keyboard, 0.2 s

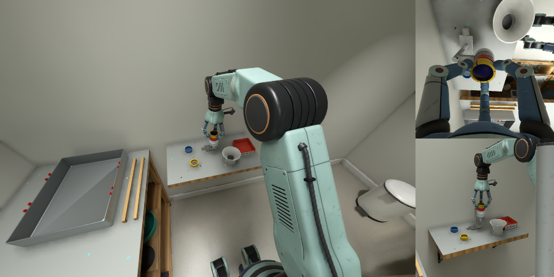R 32 474 535, 0 100 -1, -22 -1 -98, 42, tips 0 -33 147, 23 13 147, -24 14 146. Camera 658, 0 69 73, 100 0 0

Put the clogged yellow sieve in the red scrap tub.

> d1 r14 w1 x16 thumb 0 6 -3 index -8 -5 -5 middle 8 -5 -4
